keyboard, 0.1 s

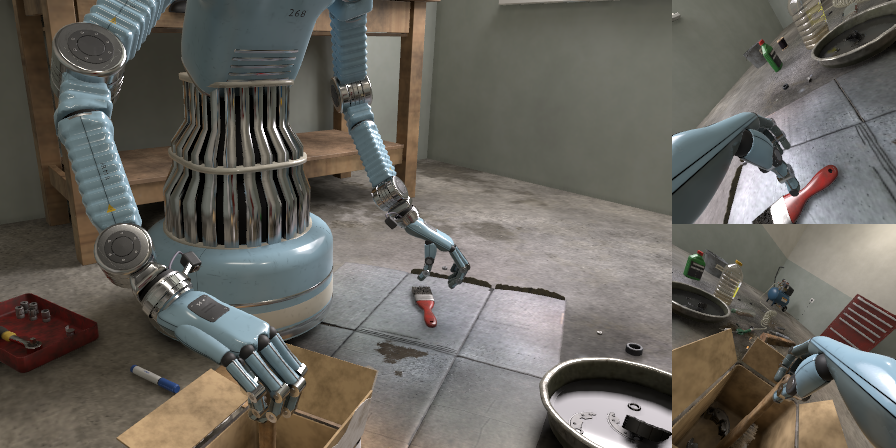R -81 422 592, 13 99 1, 89 -11 -45, 15, tips 16 74 127, 25 105 127, 6 107 127, -11 102 122, -27 105 106. L 260 566 1296, -17 98 0, -98 -17 11, 59, tips 16 -52 128, 25 -127 127, 6 -127 127, -11 -128 123, -28 -131 106. Camera 682, 0 31 95, 100 -1 0

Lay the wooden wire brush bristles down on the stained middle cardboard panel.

R> r12 x15 index 0 -2 0 middle 0 -1 0 little 0 -2 0 L> a2 r5 s7 k2 e1 j1
